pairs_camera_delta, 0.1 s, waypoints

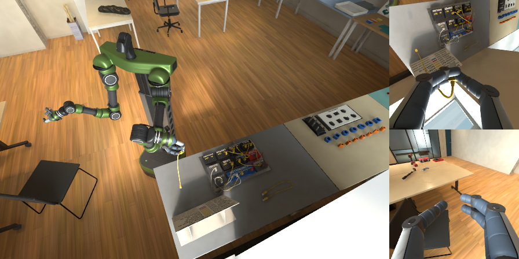R -1159 -99 1554, -91 4 41, 19 -83 52, 25, tips 0 -21 146, 12 20 147, -12 20 147. L -72 107 1029, 54 48 69, 84 -30 -45, 0, tips 0 9 144, 12 3 140, -12 -15 146. Base. Camera 1520, -1 -60 -80

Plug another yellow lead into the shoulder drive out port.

R: position x=+0 y=-1 z=+0 rotation rx=+0.0 ry=+0.0 rz=+0.0 grip=+1 thumb thumb_x=+0 thumb_y=-1 thumb_z=+0 index index_x=+0 index_y=+1 index_z=+0 middle middle_x=+0 middle_y=+0 middle_z=+0 | L: rotation rx=+0.5 ry=+0.0 rz=-0.3 thumb thumb_x=+0 thumb_y=-17 thumb_z=-9 index index_x=+0 index_y=+4 index_z=-2 middle middle_x=+0 middle_y=+30 middle_z=-16 | base forward=+0 left=+0 turn_left=-0.1
